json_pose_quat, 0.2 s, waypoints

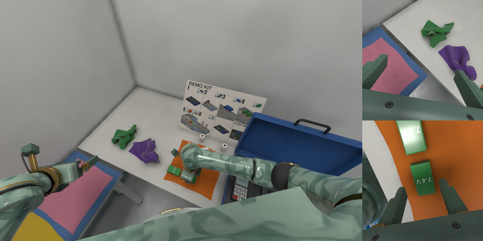R 300 -99 65, 1 -1 -100, 82 -57 1, 54. L 353 298 278, 67 0 -74, -1 -100 -1, 110. Base. Head -12 52. Camera 95 -15 749, 61 -12 -78, -20 -98 0
{"right": {"position": [0.300, -0.099, 0.065], "rotation": [0.004, 0.887, 0.462, 0.001], "gripper": 0.054}, "left": {"position": [0.353, 0.298, 0.278], "rotation": [0.002, -0.934, 0.004, -0.357], "gripper": 0.110}, "base": [0.000, 0.000, 0.000], "head": [-0.201, 0.900]}

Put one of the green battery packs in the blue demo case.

{"right": {"position": [0.300, -0.099, 0.057]}}
